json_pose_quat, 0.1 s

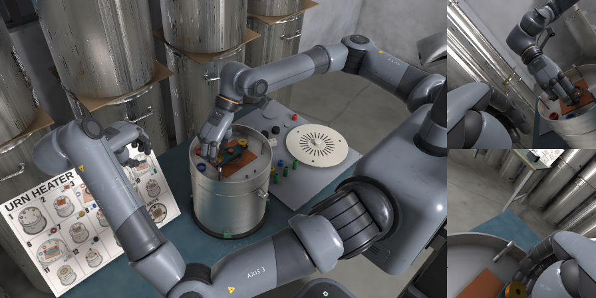R 481 159 263, 0 -1 -100, -17 99 -1, 17, tips 14 29 123, 25 64 124, 6 61 123, -13 41 60. L 524 365 373, 10 -33 -94, -26 90 -34, 20, tips 17 -29 123, 25 -65 125, 6 -65 124, -14 -66 121. Base. Camera -52 624 991, 52 -48 -70, -67 -74 0
{"right": {"position": [0.481, 0.159, 0.263], "rotation": [0.001, -0.085, 0.996, -0.005], "gripper": 0.017, "thumb": [0.014, 0.029, 0.123], "index": [0.025, 0.064, 0.124], "middle": [0.006, 0.061, 0.123], "ring": [-0.013, 0.041, 0.060]}, "left": {"position": [0.524, 0.365, 0.373], "rotation": [0.025, -0.140, 0.975, -0.173], "gripper": 0.020, "thumb": [0.017, -0.029, 0.123], "index": [0.025, -0.065, 0.125], "middle": [0.006, -0.065, 0.124], "ring": [-0.014, -0.066, 0.121]}, "base": [0.000, 0.000, 0.000]}

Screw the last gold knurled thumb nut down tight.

{"right": {"position": [0.478, 0.161, 0.263], "rotation": [0.000, 0.107, 0.994, -0.005], "gripper": 0.002, "thumb": [0.019, 0.037, 0.121], "index": [0.025, 0.061, 0.123], "middle": [0.006, 0.060, 0.123], "ring": [-0.013, 0.042, 0.057]}, "left": {"position": [0.523, 0.367, 0.373], "rotation": [0.026, -0.140, 0.974, -0.174], "thumb": [0.017, -0.028, 0.124], "ring": [-0.015, -0.065, 0.121]}}
